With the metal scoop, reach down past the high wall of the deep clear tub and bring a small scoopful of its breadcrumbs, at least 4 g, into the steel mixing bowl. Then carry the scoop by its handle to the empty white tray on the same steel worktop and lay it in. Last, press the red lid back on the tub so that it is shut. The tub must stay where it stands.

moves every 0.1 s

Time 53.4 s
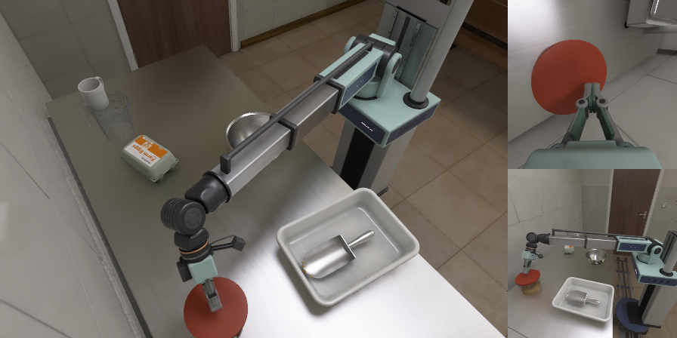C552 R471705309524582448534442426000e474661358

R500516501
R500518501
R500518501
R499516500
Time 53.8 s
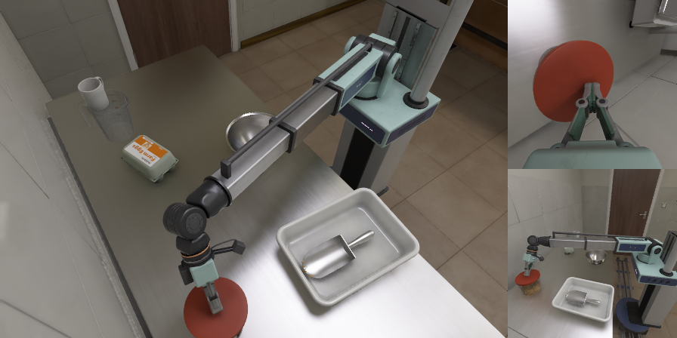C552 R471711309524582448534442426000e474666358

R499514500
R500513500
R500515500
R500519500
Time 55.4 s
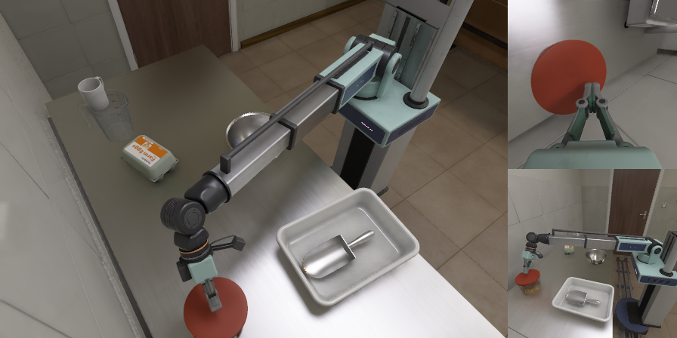C552 R471704309524582448534443426000e474661358

R500506500
R500512501
R500517501
R499518501
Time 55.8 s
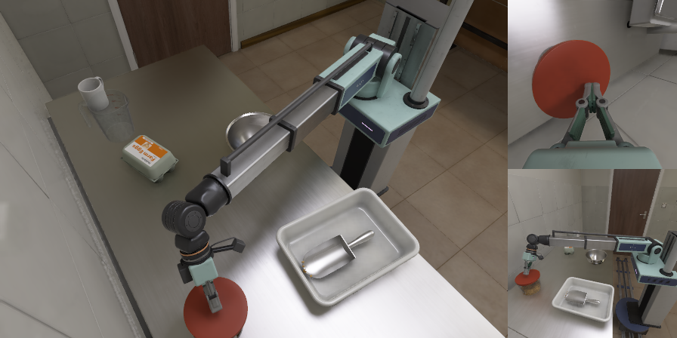C552 R471708309524582448534442426000e474663358

R500516501
R500515500
R500513500
R500512500
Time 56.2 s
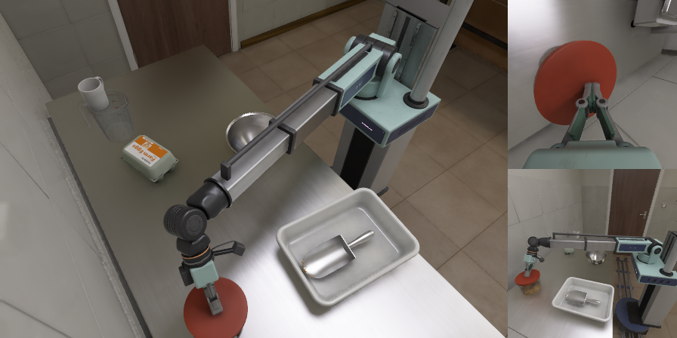C552 R471712309524582447534442426000e474668358

R500514500
R500517500
R500517500
R500517500
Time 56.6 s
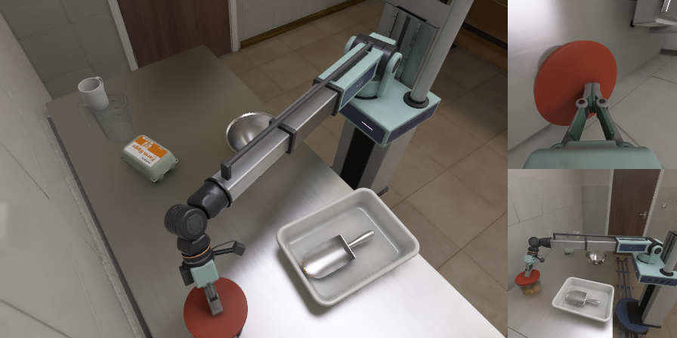C552 R471712309524581446534441427000e473669358

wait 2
R500520500
R500523500
R500526500
R500529500
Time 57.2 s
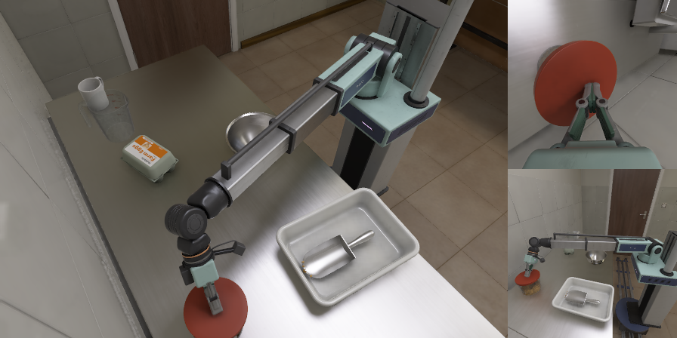C552 R471712309524580445534440427000e473669359

hold
hold
hold
R500519499
R500509499
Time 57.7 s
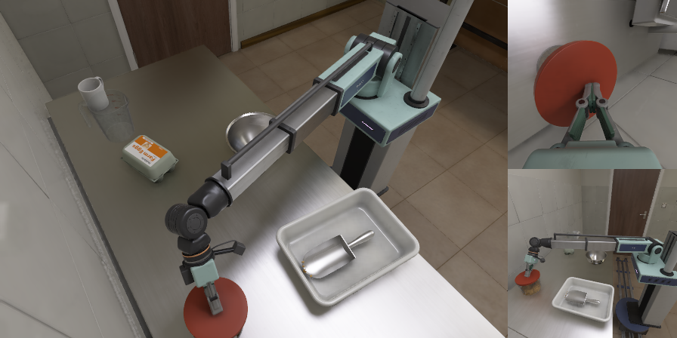C552 R471713309524580445534440428000e473670359

R500499498
R500489498
R500480498
R501473499501500500500
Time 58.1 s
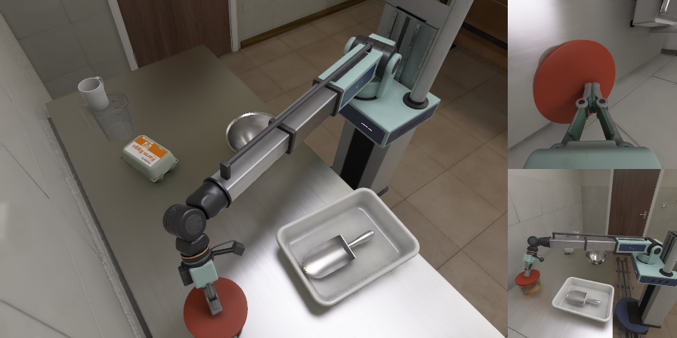C552 R471710309524582447534442426000e474666358

R501478500
hold
hold
hold
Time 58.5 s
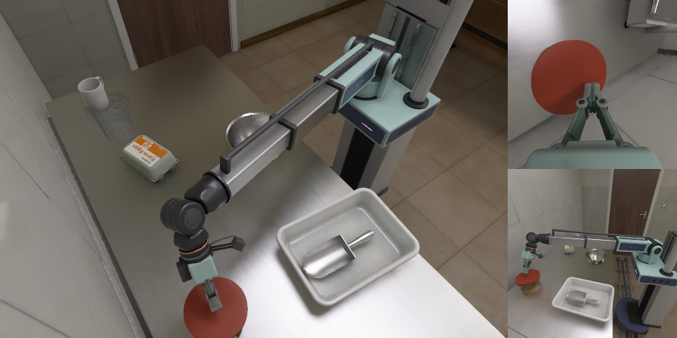C552 R471704309524582448534443425000e474661357

hold
R493503516490498494530
R486504533480497487500
R477501550471498483500
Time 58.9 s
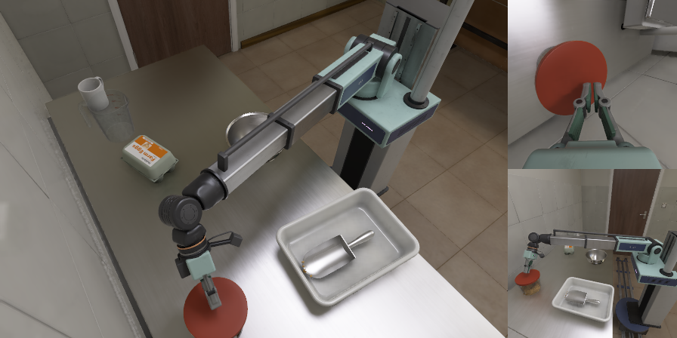C552 R470705312529576442532435431013e470664364

R474497555467500483500
R476498550465501484500
R479504542465501484500
R485516528467501485500
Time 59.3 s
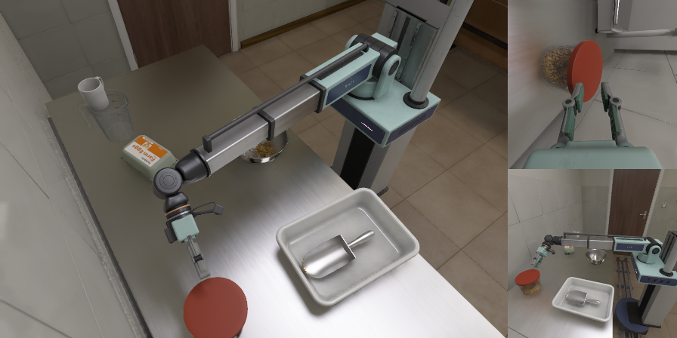C552 R462705329540542418517409462030e459681392

R492526514469501485500
R497531503473501487500
R499529497478502489500
R503520490485502493500
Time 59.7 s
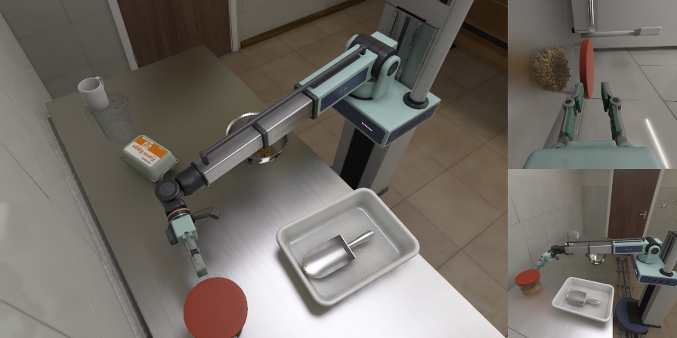C552 R460714332543507410503400493030e456706399

R507510486
R507503487
hold
hold
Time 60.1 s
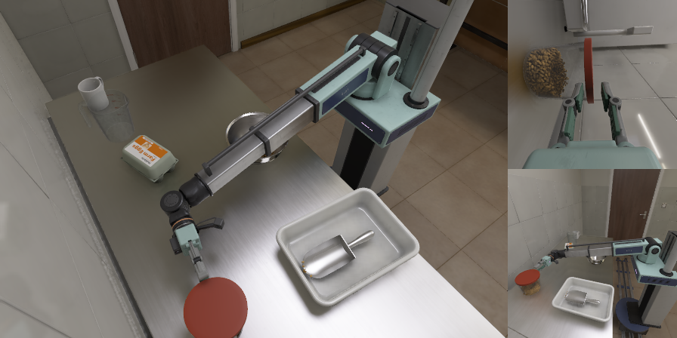C552 R462716329542500409500400500030e458712396

hold
R500499500
R500497500
R500496500
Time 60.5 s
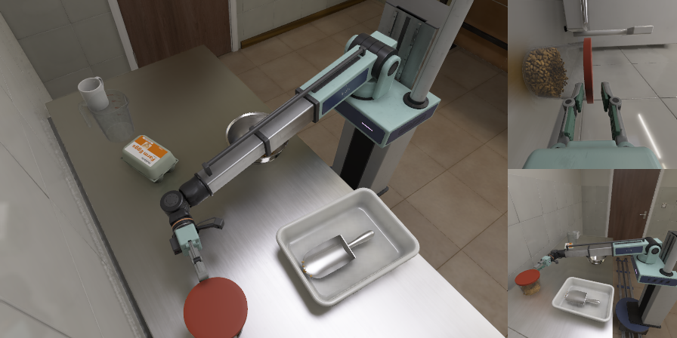C552 R462716329541500409500400500030e458712396

R500496500
hold
hold
R500499500
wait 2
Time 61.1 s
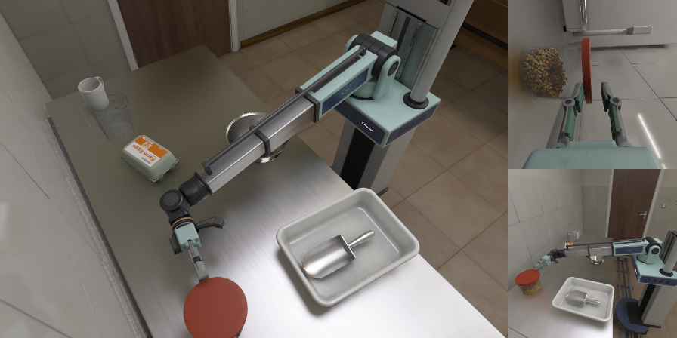C552 R462715328541500409500400500030e458711396

R500502500500500500540
R499504502500500500540
R495504510500500500540
R491501519501500501540
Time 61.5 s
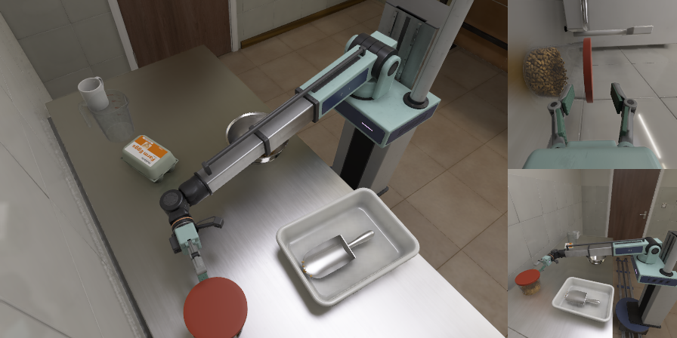C552 R461716330541500409500400500070e457712396

R489489524506499503534
R489477524511498506500
R490466523515498508500
R489463523517499508500
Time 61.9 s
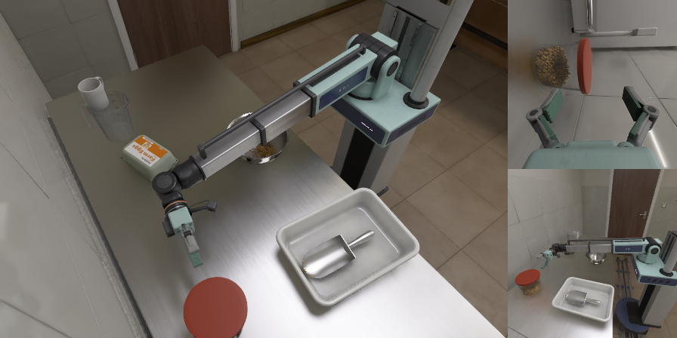C552 R458708338543514411506401488096e454701403

R488461525518501509500
R488463524518502508500
R491474518513502506500
R495486510
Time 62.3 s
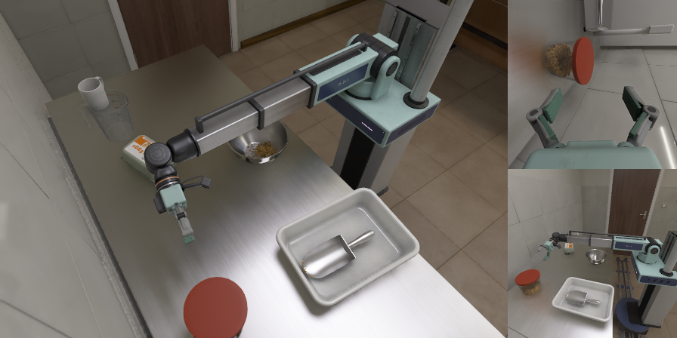C552 R454697345539533414514406470096e453680408

hold
hold
hold
hold
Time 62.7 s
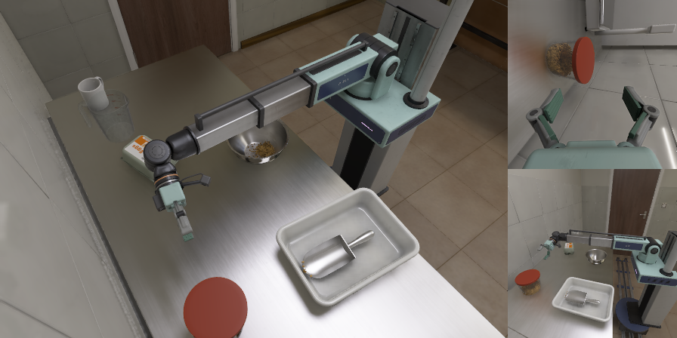C552 R454697346539534414514406469096e453678409

hold
hold
hold
hold
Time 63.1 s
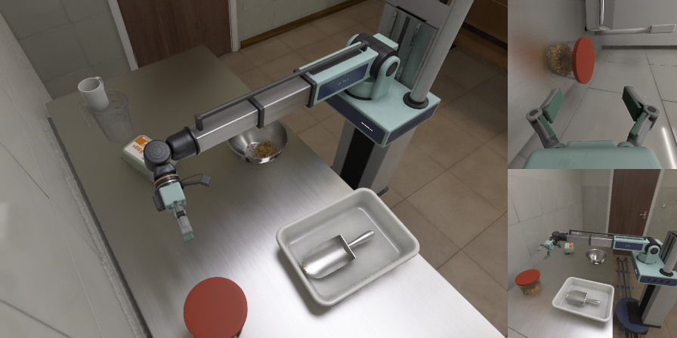C552 R454697346539534414514406469096e453678409

done
